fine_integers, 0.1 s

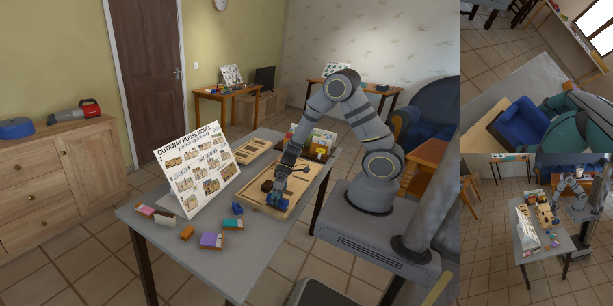R 354 55 39, 2 0 -100, 1 100 0, 29, tips 13 19 104, 21 61 105, 6 61 105. Base. Camera 89 784 637, 51 -73 -46, -81 -58 2
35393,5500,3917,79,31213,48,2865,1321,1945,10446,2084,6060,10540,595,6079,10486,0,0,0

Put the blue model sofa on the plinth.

35349,5530,3356,55,31238,27,1413,1464,3933,9916,1966,5068,10335,535,5160,10202,2,13,0
